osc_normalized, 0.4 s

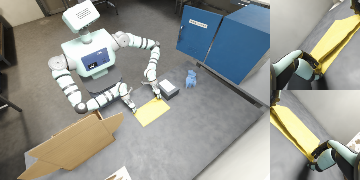R 423 66 19, 13 0 -99, 99 -1 13, 21, tips 12 23 105, 18 56 105, 3 56 105. L 432 286 19, 12 2 -99, -99 6 -12, 21, tips 12 -23 104, 18 -56 106, 3 -56 105. Base. Camera 884 -138 925, -54 28 -79, 54 84 -7

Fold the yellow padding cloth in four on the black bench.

[-0.096, 0.003, -0.001, 0.000, 0.029, -0.006, 0.40, -0.001, -0.007, -0.001, 0.000, 0.014, 0.000, 0.000, 0.007, 0.001, -0.095, 0.003, -0.002, 0.003, 0.015, 0.002, 0.39, -0.001, 0.008, 0.000, -0.007, -0.014, 0.000, 0.000, 0.000, 0.000, 0.000, 0.000, 0.000]
